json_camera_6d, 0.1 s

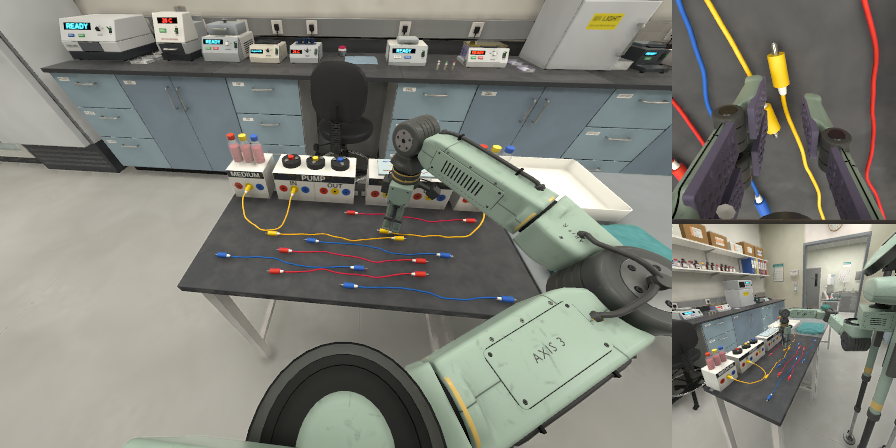R 159 -8 629, 0 68 73, 39 -68 63, 24. Base. Head 5 47. Camera 509, 0 -68 -73
{"arm": {"position": [0.159, -0.008, 0.629], "rotation": [-0.923, -0.282, 0.263, 0.386, -0.675, 0.629], "gripper": 0.024}, "base": [0.000, 0.000, 0.000], "head": [0.088, 0.823]}

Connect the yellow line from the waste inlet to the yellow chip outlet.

{"arm": {"position": [0.155, -0.004, 0.633], "rotation": [-0.934, -0.262, 0.243, 0.358, -0.685, 0.635], "gripper": 0.024}, "base": [0.000, 0.000, 0.000], "head": [0.087, 0.823]}
